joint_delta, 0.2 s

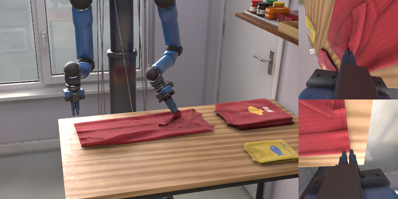R joints 10 -11 121 0 -111 -25, 356 -262 91, 0 0 -100, 26 -97 0, 10. L joints -30 -34 121 -41 -78 -17, 312 244 60, 48 46 -75, -62 -43 -66, 2. Torso joints 756. Base. Camera 2230 -128 944, -91 11 -39, 12 99 1

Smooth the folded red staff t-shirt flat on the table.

R475515483500501462505 L486495497500499524498 B500500500
